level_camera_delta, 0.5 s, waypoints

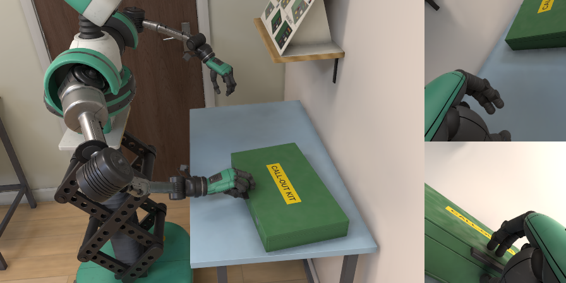R 51 794 938, 70 70 12, 69 -71 12, 31, tips 15 22 124, 23 69 125, 6 67 125, -10 40 66, -22 39 60. L -1 678 1407, 8 100 -5, -84 9 53, 30, tips 15 -24 125, 24 -69 125, 6 -69 126, -10 -40 66, -21 -39 60. Base. Camera 855, -4 54 84, 100 7 0

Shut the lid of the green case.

R444462489500500501530t501483500i501520500m500517500r500500501l500500500 L500500500500500500499t500500500i500500500m500500500r500500499l500500500 B500500500
